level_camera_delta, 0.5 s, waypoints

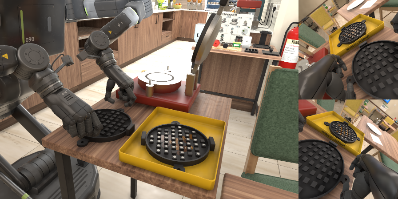R -162 340 494, 4 99 9, 93 0 -38, 23, tips 17 20 106, 17 73 107, 6 44 74, -10 40 66, -21 39 59. L -87 340 675, -4 99 -10, -92 0 38, 23, tips 16 -21 106, 16 -74 108, 6 -44 74, -10 -40 66, -21 -39 60. Base. Camera 1116, 2 42 91, 100 -5 0

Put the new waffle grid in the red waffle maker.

R500532501501501500501t500501500i499500500m500500500r500500500l500500500 L500532499501500499499t500500500i500500500m500500499r500500500l500500499 B500500500
